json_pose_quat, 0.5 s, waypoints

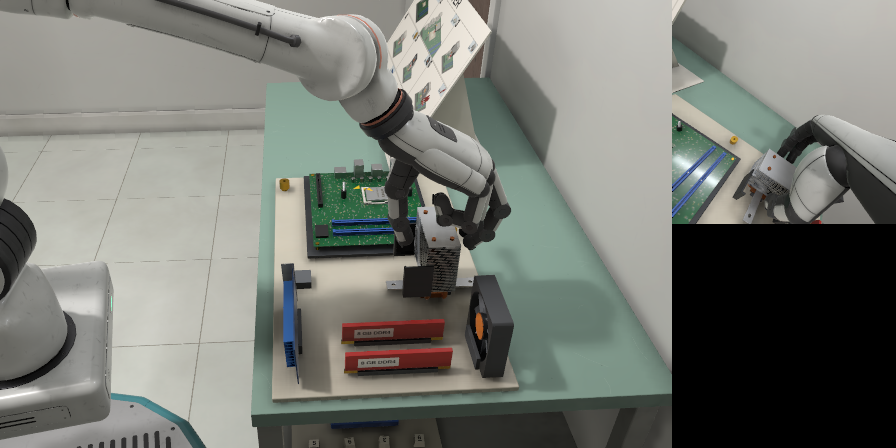R 656 -116 109, 0 0 -100, 98 -18 0, 65, tips 21 24 176, 34 109 178, 9 110 178, -14 57 94, -30 55 85. Base. Camera 346 -788 644, 20 79 -58, 97 -24 0
{"arm": {"position": [0.656, -0.116, 0.109], "rotation": [0.002, -0.769, -0.640, -0.001], "gripper": 0.065, "thumb": [0.021, 0.024, 0.176], "index": [0.034, 0.109, 0.178], "middle": [0.009, 0.110, 0.178], "ring": [-0.014, 0.057, 0.094], "little": [-0.030, 0.055, 0.085]}, "base": [0.000, 0.000, 0.000]}

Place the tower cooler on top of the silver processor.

{"arm": {"position": [0.655, -0.115, 0.110], "rotation": [0.001, -0.769, -0.639, -0.002], "gripper": 0.053, "thumb": [0.022, 0.029, 0.176], "index": [0.034, 0.102, 0.178], "middle": [0.009, 0.103, 0.178], "little": [-0.030, 0.055, 0.084]}}
